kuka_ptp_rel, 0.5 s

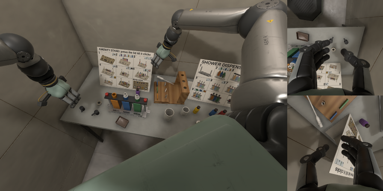R joints 108 52 -124 79 -55 15 9, 650 -396 224, 24 15 -96, -37 93 5, 33, tips 0 -25 145, 23 24 146, 0 25 147, -23 25 147. L joints 115 28 -124 98 -65 18 26, 558 173 252, 1 0 -100, 66 75 0, 30, tips 0 24 145, 23 -22 147, 0 -23 147, -23 -22 146. Torso joints 827. Base. Head -26 55. Camera 121 -32 743, 51 -25 -82, -43 -90 0

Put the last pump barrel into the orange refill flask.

R: PTP_REL {A1 -14.72, A2 -1.70, A3 2.77, A4 -11.07, A5 9.97, A6 0.43, A7 -13.11}
R: GRIP(32.9)
L: PTP_REL {A1 0.00, A2 0.04, A3 0.00, A4 0.08, A5 0.02, A6 -0.06, A7 0.04}
L: GRIP(29.5)
